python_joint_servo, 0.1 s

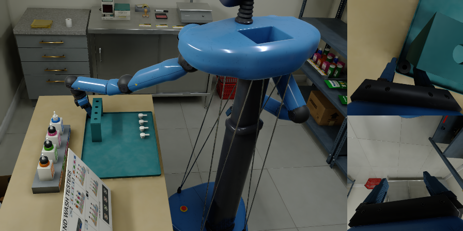R joints -4 -60 143 -3 -52 6, 211 -215 18, 52 0 -85, 0 100 0, 94. L joints 48 52 35 13 -105 35, 481 597 36, -5 -38 -93, -99 14 0, 46. Torso joints 683. Base. Camera -1100 924 1160, 71 -39 -58, -43 -90 7
right.servo_j([-0.077, -1.050, 2.498, -0.055, -0.901, 0.100])
right.gripper.move(0.094)
left.servo_j([0.846, 0.901, 0.604, 0.221, -1.824, 0.605])
left.gripper.move(0.046)
torso.move(0.683)
base.move(0.000, 0.000, 0.000)

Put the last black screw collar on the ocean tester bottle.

right.servo_j([-0.079, -1.050, 2.498, -0.056, -0.902, 0.102])
left.servo_j([0.846, 0.902, 0.596, 0.221, -1.818, 0.604])
